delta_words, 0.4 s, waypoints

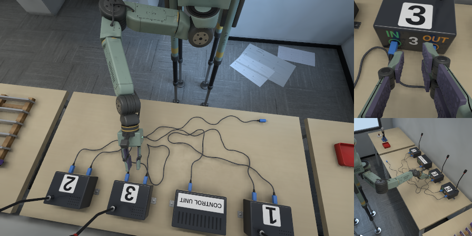R -188 655 65, -1 62 -78, -100 -1 1, 26. Base. Camera 1495, -2 93 38, 100 2 0

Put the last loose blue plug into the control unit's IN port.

R right 140 up 6 away 59 ccw 21 tipright 1 B500500500
